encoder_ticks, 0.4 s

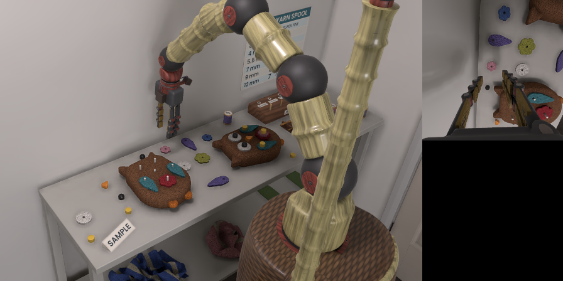R joints 17 36 21 78 1 40 -101, 695 -197 121, 8 -2 -100, -99 12 -8, 50. Torso joints 249. Base. Camera -203 863 1085, 45 -67 -59, -80 -59 7
2239,2461,2287,2934,2058,2501,901,50,249,0,0,2048

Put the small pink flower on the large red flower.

2247,2557,2266,2849,2052,2561,895,50,249,0,0,2048
